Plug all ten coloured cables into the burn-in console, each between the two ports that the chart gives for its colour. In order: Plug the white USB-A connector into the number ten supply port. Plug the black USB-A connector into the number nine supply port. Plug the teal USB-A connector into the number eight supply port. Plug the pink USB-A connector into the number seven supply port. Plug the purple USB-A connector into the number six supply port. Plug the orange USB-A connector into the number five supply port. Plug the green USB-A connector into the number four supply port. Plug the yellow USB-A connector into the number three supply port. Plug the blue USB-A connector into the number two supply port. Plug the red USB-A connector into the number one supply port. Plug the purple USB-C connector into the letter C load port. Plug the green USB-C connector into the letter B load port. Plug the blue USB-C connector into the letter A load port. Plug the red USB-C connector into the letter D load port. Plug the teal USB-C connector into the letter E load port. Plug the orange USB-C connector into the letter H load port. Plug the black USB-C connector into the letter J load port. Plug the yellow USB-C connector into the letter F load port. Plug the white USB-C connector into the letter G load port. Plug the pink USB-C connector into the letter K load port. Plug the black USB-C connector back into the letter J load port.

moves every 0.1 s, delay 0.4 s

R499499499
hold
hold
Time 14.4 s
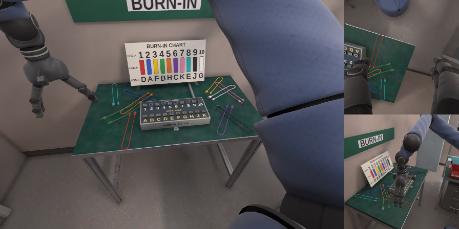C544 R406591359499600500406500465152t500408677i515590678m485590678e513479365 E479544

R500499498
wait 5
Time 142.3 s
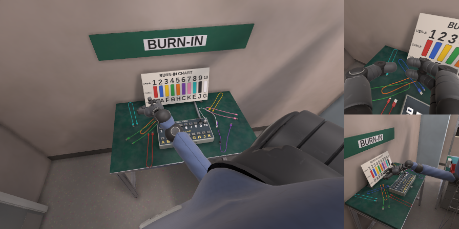C550 R458680419461558571587498549020t500478658i515521660m485521660e563689280 E465550

R460531507471504486500
R461541505471504486500
R469548505473503486500
R478553504477501489500
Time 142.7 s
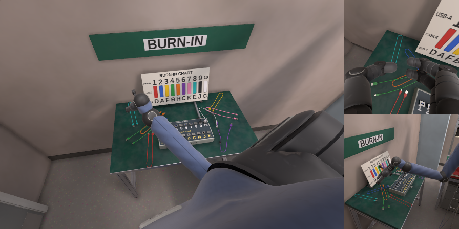C550 R443688422477584549589498545020t500478658i515521660m485521660e543684307 E465550

R485553503482500492500
R492548501488500494500
R496538500494500497500
R499528499498499499500
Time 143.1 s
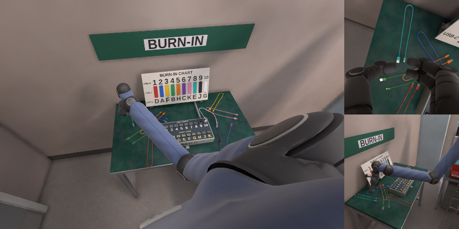C550 R431709424497599513591498542020t500478658i515521660m485521660e516676319 E465550

R500518498
R500509499
hold
R500499499
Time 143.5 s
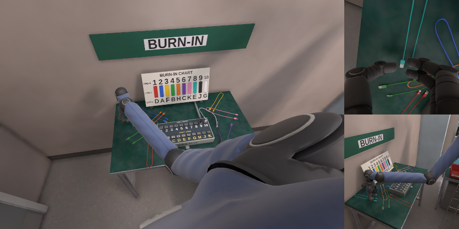C550 R428727424502600500590498543020t500478658i515521660m485521660e507673321 E465550

hold
hold
hold
hold
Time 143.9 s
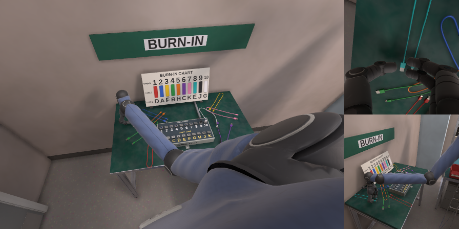C550 R428730424502600500590498543020t500478658i515521660m485521660e507673321 E465550

R500498499
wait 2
R500499499t500502500i500499500m500499500
R501501500t500506498i500496498m500495498
R501503501t500502500i500499500m500499500
R501504501t500506497i500495498m500495498
R501504501t500499501i500500501m500500501
R502504501t500503499i500496499m500496499
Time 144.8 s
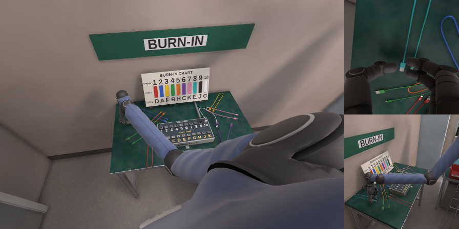C550 R428730424502600501590498543019t500479658i515520660m485520660e507673321 E465550

R501503500t500499501i500499500m500499500
R500503499t500505498i500495498m500495498
R499503498t500499501i500501501m500501501
R499502498t500498502
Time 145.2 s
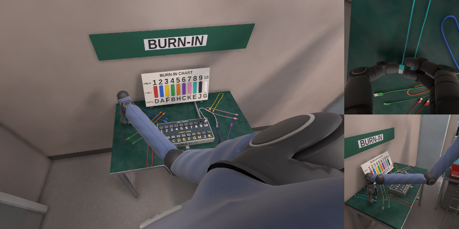C550 R429732425502600500590498543012t500483657i515517659m485517659e507673321 E465550

R498500498
R497499498
R497499497m500502501
R500498499
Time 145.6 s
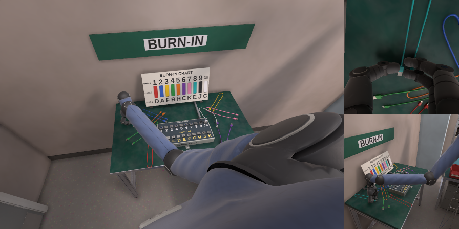C550 R429734425502600500590498543008t500484657i515515659m485514659e506673321 E465550

Rm500501502
hold
hold
Rm500501501
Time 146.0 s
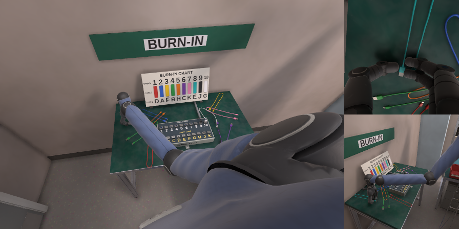C550 R428734425502600501590498543012t500482659i515516660m485516659e506673321 E465550

hold
Rm500502501
hold
hold
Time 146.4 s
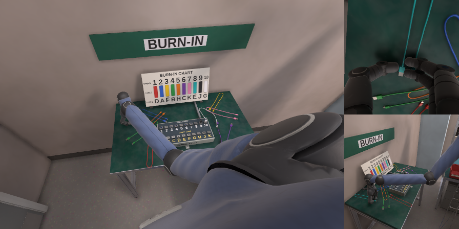C550 R428734425502600501590498543012t500482659i515516660m485516660e506673321 E465550

hold
hold
Rt500499500i500502501m500503501
R501498499
R503498500i500501500m500503501
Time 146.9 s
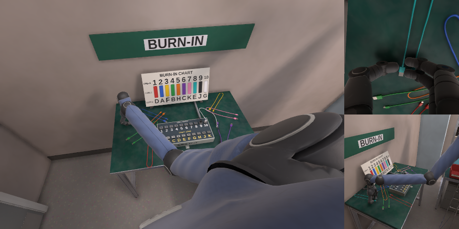C550 R428734425502600501590498543012t500482659i515516660m485517660e506673321 E465550

R503499500501501500500
R501501499m500500499
R499502499m500499499
R499501499m500499500
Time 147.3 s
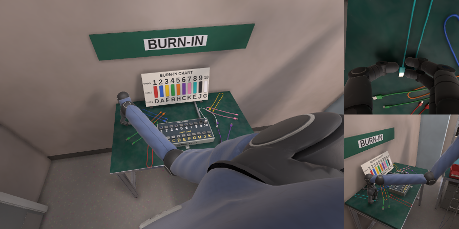C550 R429734425502600501590498543015t500481659i515518660m485519661e507673321 E465550

R500498499
hold
hold
hold
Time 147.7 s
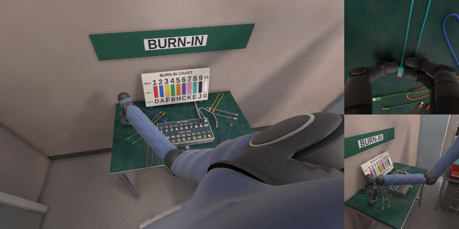C550 R429735426502600501591497542014t500481659i515518660m485518659e507673321 E465550

hold
Rm500501501
R500500499
hold
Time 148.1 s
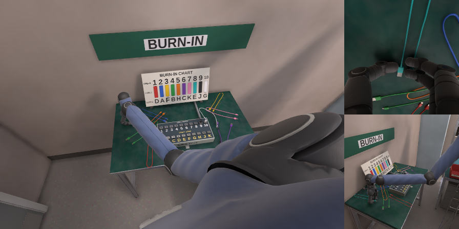C550 R429735425502600501591497542014t500481659i515518660m485518660e507673321 E465550

hold
R500499499
hold
hold
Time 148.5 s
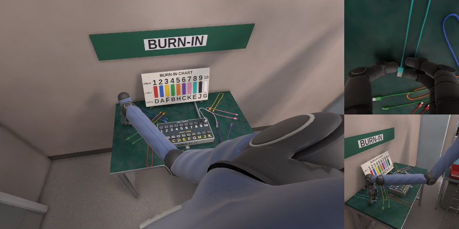C550 R429735426502600501591497542014t500481659i515518660m485517660e507673321 E465550

hold
R498499498m500502502
R497499497
R496499497
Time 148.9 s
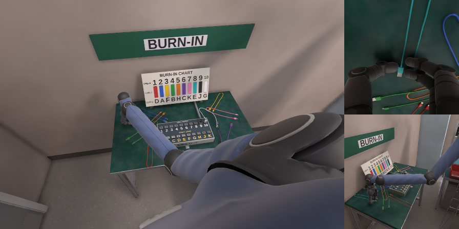C550 R429735426502600501591497542014t500481659i515518660m485517660e507673321 E465550

R496499497
R496499497
R497499497m500501500
R498499497
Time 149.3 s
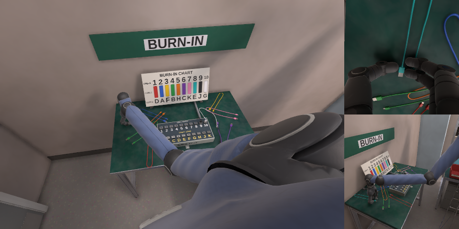C550 R428735425502600501591497542015t500481659i515518660m485518661e506673321 E465550

Rm500500499
R499498499m500499499
hold
hold
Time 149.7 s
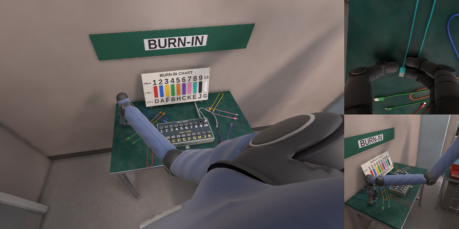C550 R427735424502600501591497542015t500481659i515518660m485519661e506673321 E465550

hold
hold
R500500499
R500501499
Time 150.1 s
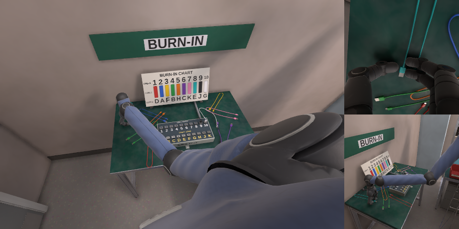C550 R427735424502600501591497542015t500481659i515518660m485519660e506673321 E465550

R500502499
R500502499
R500498499
hold
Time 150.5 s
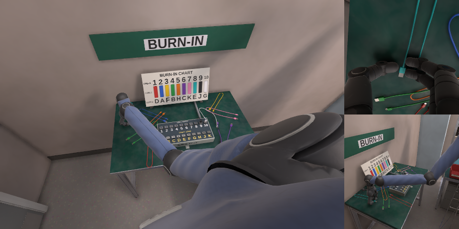C550 R427735424502600501591497542015t500481659i515518660m485518660e506673321 E465550

hold
hold
hold
hold
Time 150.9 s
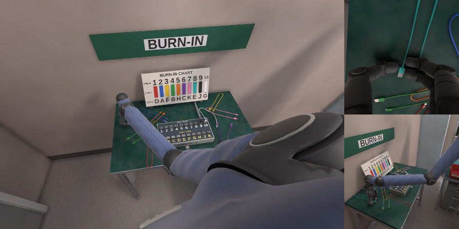C550 R427736425502600501591497542015t500481659i515518660m485518660e506673321 E465550

R500499498
R500499498499502500500
R501499498499504500500t500505500i500495500m500495500
R501499498500504500500
Ri500495500m500495500
Rt500499500i500495500m500501500
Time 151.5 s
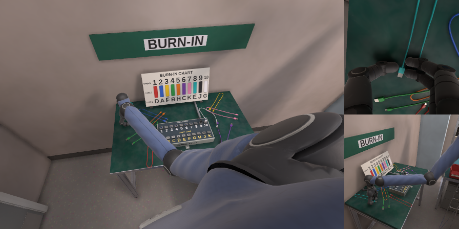C550 R427736424502600501591498541015t500481659i515518660m485518660e505673321 E465550

Ri500495500m500501500
Ri500495500
R499500499i500495500
Ri500494500
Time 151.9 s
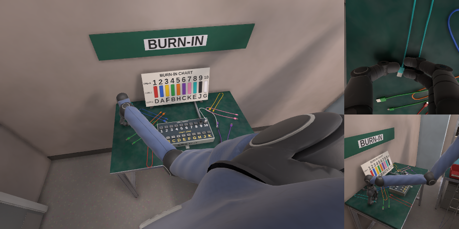C550 R427736424502600500593498538007t500484659i515513660m485515660e505673321 E465550

hold
R500499499t500501500i500499499m500499500
Rt500504498i500498498m500497499
hold
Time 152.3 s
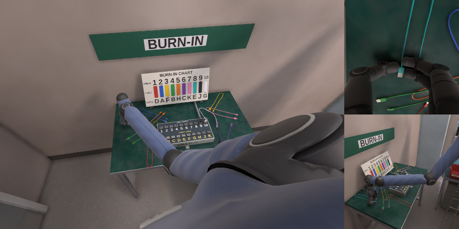C550 R427736424502600500593498538006t500483659i515508661m485516660e505673321 E465550

hold
Rm500497499
R500499498
hold
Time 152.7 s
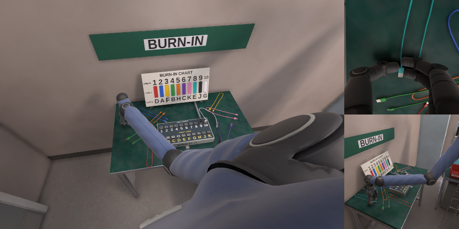C550 R427736424502600500593498538005t500484658i515507660m485515660e505673321 E465550

hold
R500499499
R500497499
R500495499
R500491499
R500487499t500504499
R500484499i500497499
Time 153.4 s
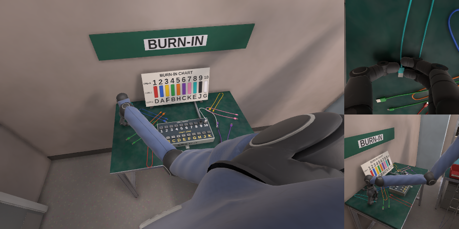C550 R427736424502600500593498538005t500484658i515507660m485515660e505673321 E465550

R499483499t500504498i500497498m500497498
R499488498t500505498i500496498m500496498
hold
R500498499
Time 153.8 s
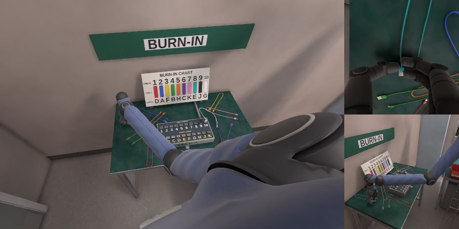C550 R427732424502600501593498538004t500484659i515507660m485515660e506673321 E465550

Rt500505497i500496498m500495498
hold
R501493499t500506497
R502486499i500495498
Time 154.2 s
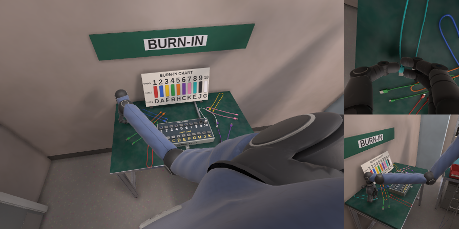C550 R427729424502600501593498538004t500485659i515506660m485515660e506672322 E465550

R505475500501500500500i500495497m500494497
R510465502502500500500
R519456504505501502500t500507496i500495497m500493497
R527452506508502503500t500508496i500494497
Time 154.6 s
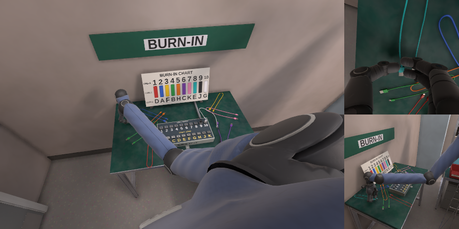C550 R427727424502600501593498538003t500485659i515506660m485515661e507672322 E465550

R536454507511502505500t500509495i500494496m500492496
R542459509515502506500i500493496m500491496
R547466510519503507500t500509495
R550470511522504508500
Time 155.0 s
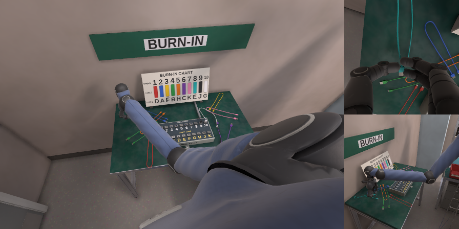C550 R433712425500600506593497537003t500485659i515506660m485515661e516674323 E465550

R552473511526505509500
R553474510528505510500
R553476510529505509500e571508462
R554478511529505508500e574502465
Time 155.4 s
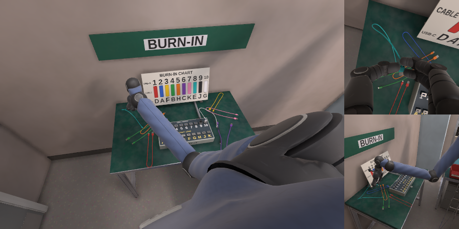C550 R451695431491595530594498533002t500485659i515505660m485515661e537681317 E465550

R554480512528505507500e569498467
R554481512526504506500e558497466
R555483512522504504500e551494471
R557485511519505502500e546491475
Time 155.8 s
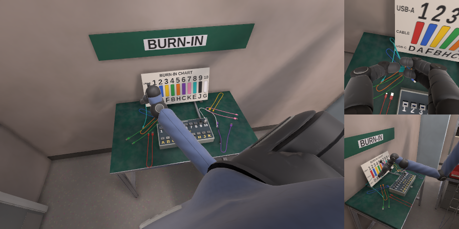C550 R473684437483574565597499526002t500485659i515505660m485515661e566684302 E465550

R558487509515505501500e542490479
R558491507510505500500e539489482
R559496505507505499500e537488484
R559501502504505498500e536486483
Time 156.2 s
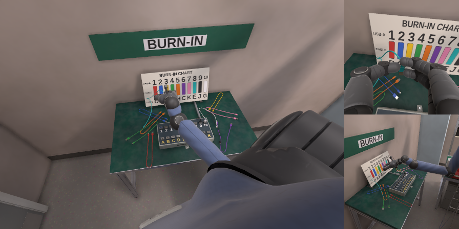C550 R496676443483548586598499520002t500485659i515504660m485515661e588682290 E465550

R557508495502505497500e535486478
R553514487501504497500e532487473
R542521474502504498500e524491462
R528525461502503498500e514494454
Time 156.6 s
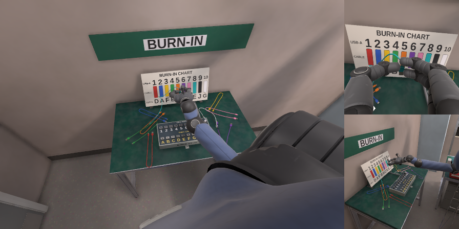C550 R521673446489536593599496513002t500485659i515504660m485515661e604676283 E465550

R511529453503502498500e503498450
R499533453504501499500e494501451
R495539460505501500500e491502458
R496543470505500500500
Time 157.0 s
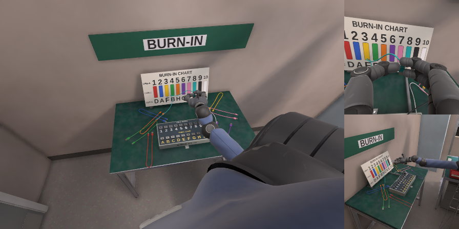C550 R541681439495535594599493508002t500485659i515504660m485515661e614672267 E465550

R498540481504499500500
R499533489503499500500
R499522494502500500500
R499513497
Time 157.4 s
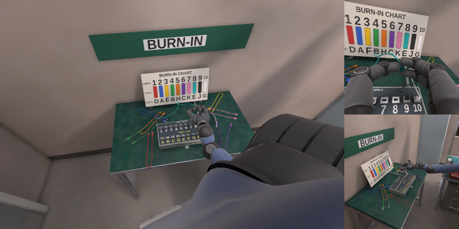C550 R541696421496530595599491507002t500485659i515504660m485515661e612672250 E465550

R499505499
R499500499
hold
hold
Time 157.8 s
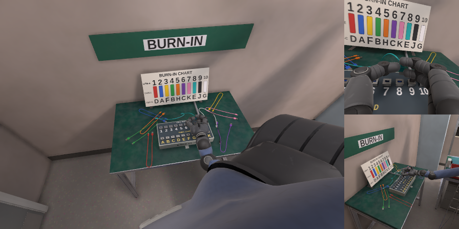C550 R541709417496526596599491507002t500485660i515504660m485515661e609673245 E465550

hold
hold
hold
R499499500
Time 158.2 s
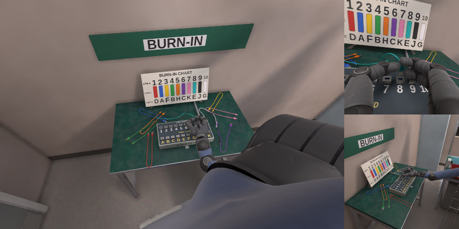C550 R541710417496526596599491507002t500485660i515504660m485515661e609673246 E465550

hold
hold
hold
R499499498499499499500
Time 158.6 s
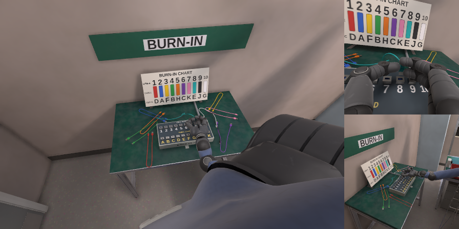C550 R541710417496526596599491507002t500485660i515504660m485515661e609673246 E465550

R500500498496496499500e518491507
R501501498495495498500
R501501498495494498500
R501501497494494498500
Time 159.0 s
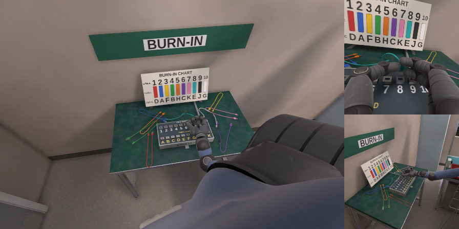C550 R541710417495527596599490508002t500485660i515504660m485515661e609673246 E465550

R501501497494494497500
R500501498495495498500
hold
R500500500
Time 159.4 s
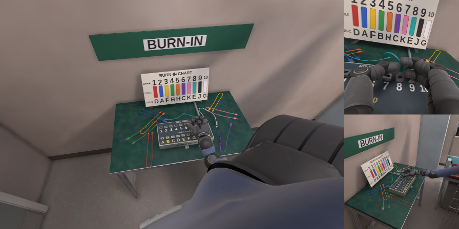C550 R541711416489535593598489516002t500485660i515504660m485515661e618668249 E465550

R499500500
R499499499
hold
hold
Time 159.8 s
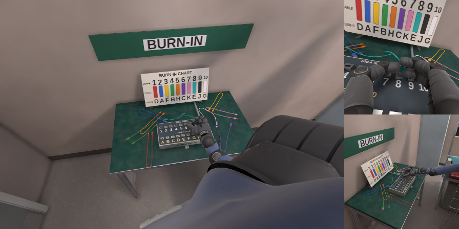C550 R541712416485539591597488521002t500485660i515504659m485515661e623666251 E465550

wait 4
R500499499
hold
R500499500
R500500500
hold
R499499499
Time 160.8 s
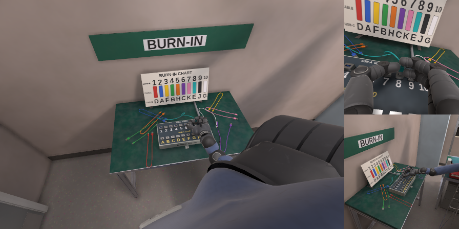C550 R541712416485539591597488521002t500485660i515504659m485515661e623666251 E465550

hold
hold
hold
hold
hold
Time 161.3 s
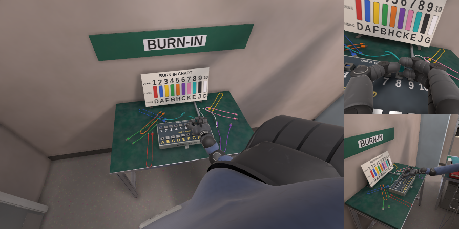C550 R541712416485539591597488521002t500485660i515504659m485515661e623666251 E465550

hold
R500499500501500500500
hold
R500500501
hold
R499500501500499500500
hold
R499500501500500500500
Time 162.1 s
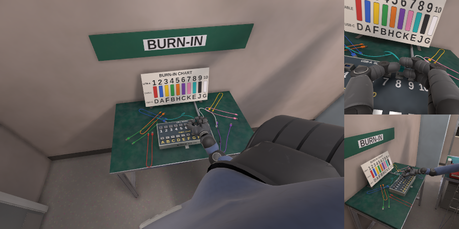C550 R541712416485538591597488521002t500485660i515503659m485514661e622666251 E465550

R499500500500502500500
R498500500
R497499500501499500500
hold
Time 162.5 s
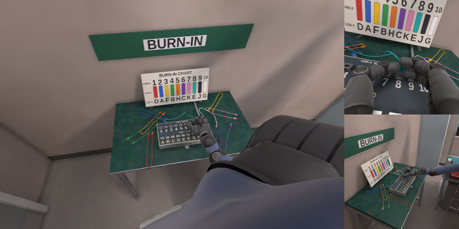C550 R541713417485539591597487521002t500485660i515503659m485514661e623666252 E465550

R499499500500500502500
R500500500499500505500
R501500500499500507500
R502500500499502508500
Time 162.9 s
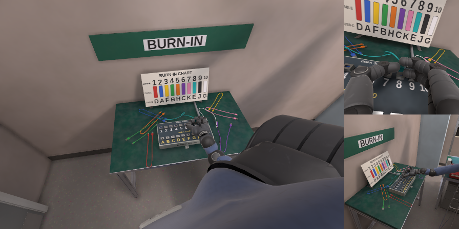C550 R541713416486538591597487521000t500485660i515501658m485515661e622667251 E465550

R502500500499504508500
R501500500499502505500
R500499500500499502500
R500499500t500510494i500498499m500489495
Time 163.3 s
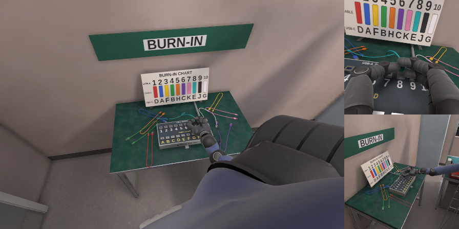C550 R541713417484538591598496519000t500486659i515500657m485515661e622666250 E465550

hold
hold
hold
hold
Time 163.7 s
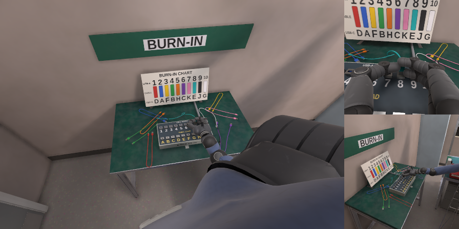C550 R542713416483538591598501518000t500486659i515500657m485515661e622666249 E465550

R499499501500499498500
R498498501500498496500
R498498501501497495500
R498498502501497496500
